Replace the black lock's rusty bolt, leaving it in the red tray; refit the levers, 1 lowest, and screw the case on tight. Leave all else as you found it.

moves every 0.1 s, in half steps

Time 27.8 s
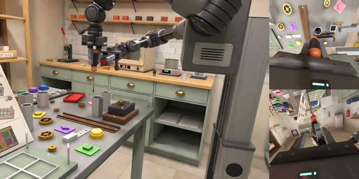C515 R462531500470518407595500469056e534500601 L458536483499600500572500569029e475439427

R537534558542448491500 L575512523499606498500
R535534559545444494500 L575510523501608497500
R536536561547444498500 L576512523502610499500
R535534564549444504500 L576510523500610500500e526488531
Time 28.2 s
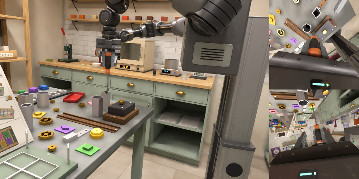C515 R470539513505547412600501506056e526484598 L473538488500600500600500499029e481435433

R535534564549442508500 L578510522500610500500e525494535
R531532565547442513500 L579510524499610498500e520502533
R530532568544444518500 L575510523500608500500e525500535
R527532571544444523500e463434446 L573514526500606500500e522508537
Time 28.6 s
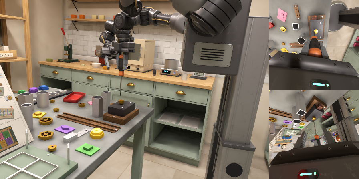C515 R476546526529573438590501544056e515465587 L489541493500600500570500428029e486435440

R525530572543444526500e474462463 L573518524500600500500e519512535
R523530571538442530500e487478479 L557524518499578498500e505526528
R521530571535442533500e501486497 L535528512499548498500e491536519
R518530570532442535500e515486511 L513524505500522500500e484534509
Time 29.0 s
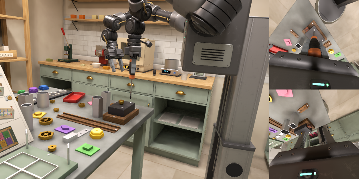C515 R482552541530592473565502576056e513459583 L501545497500600500520500402029e488440447

R514528566529444538500e528494525
R514524559522448538500e540504540
R512520551517454536500 L502498499500500500500
R510516541511464528500
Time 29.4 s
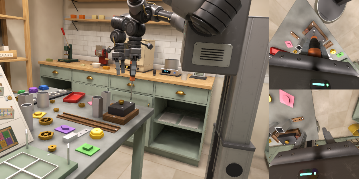C515 R484557553510599496532501595056e520459590 L501547497500600500517500401029e487442447

R507512527506476519500
R502504514503486512500
hold
hold
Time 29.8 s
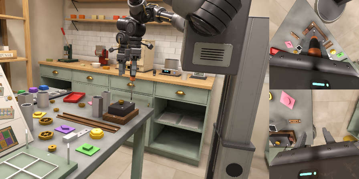C515 R485559557500600500520500598056e524460594 L501547497500600500517500401029e487442447

R501500497
hold
hold
hold
